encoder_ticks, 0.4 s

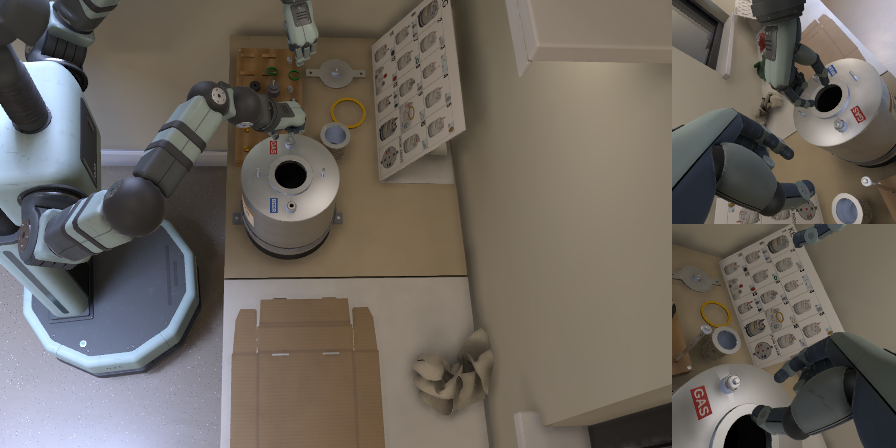R joints 144 17 62 96 52 -18 -26, 519 -22 1081, 0 1 -100, 92 39 0, 17, tips 13 19 105, 13 59 105, 5 37 62, -8 33 56. L joints 140 17 48 58 39 -72 -92, 554 109 1154, 0 1 -100, -22 98 1, 15, tips 13 -20 104, 12 -59 106, 5 -37 62, -8 -33 56. Torso joints 655. Base. Camera 412 -730 2264, 14 38 -91, 99 -14 9
3684,2237,2752,3139,2635,1843,1752,17,13,19,105,13,59,105,5,37,62,-8,33,56,3639,2242,2591,2705,2490,1228,1001,15,13,-20,104,12,-59,106,5,-37,62,-8,-33,56,655,0,0,2048

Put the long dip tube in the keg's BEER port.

3568,2113,2737,3026,2538,1878,1703,14,12,20,105,13,58,105,5,37,63,-8,34,55,3639,2242,2592,2705,2490,1228,1001,16,13,-20,104,12,-58,106,5,-37,62,-8,-33,56,655,0,0,2048
